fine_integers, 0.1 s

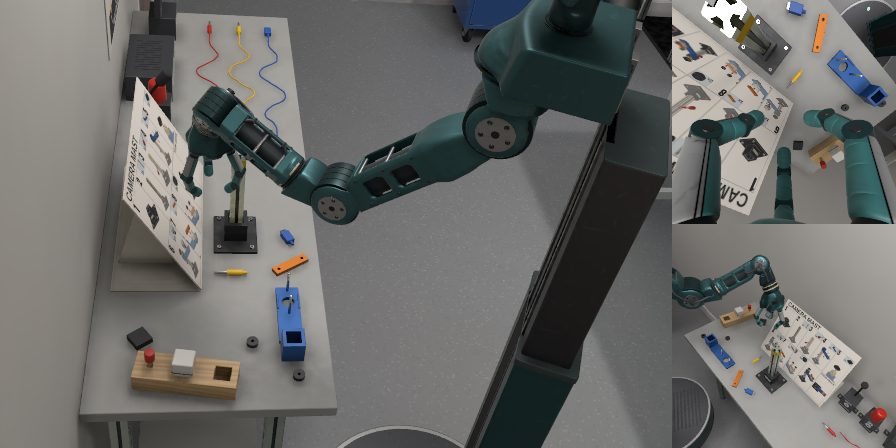R 592 -73 263, -2 -3 -100, -56 83 -1, 54, tips 0 -35 152, 30 18 152, -30 18 152. Base. Camera 74 1103 1360, 15 -72 -68, -94 -31 12
59231,-7291,26323,9077,-29772,344,5372,0,-3523,15238,3036,1753,15247,-3047,1760,15240,0,0,0

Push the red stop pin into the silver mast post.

59177,-1236,24214,12269,-28608,121,5401,0,-3528,15235,3090,1726,15254,-3052,1789,15239,-1,0,-1
